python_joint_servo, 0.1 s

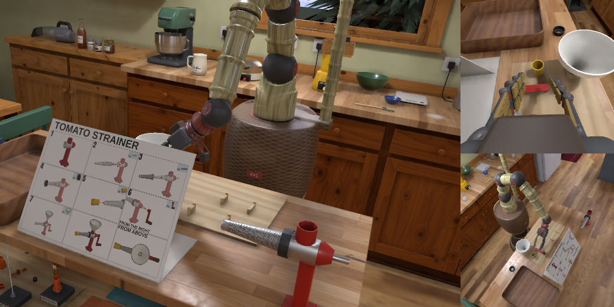R joints 4 16 43 93 -67 50 146, 534 -228 108, -2 -71 -71, -100 6 -3, 58. Torso joints 250. Base. Camera 1537 370 641, -87 -31 -39, -37 93 9
arm.servo_j([0.065, 0.286, 0.746, 1.629, -1.170, 0.872, 2.549])
arm.gripper.move(0.058)
torso.move(0.250)
base.move(0.000, 0.000, 0.000)

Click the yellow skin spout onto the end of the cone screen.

arm.servo_j([0.091, 0.356, 0.784, 1.573, -1.258, 0.928, 2.607])
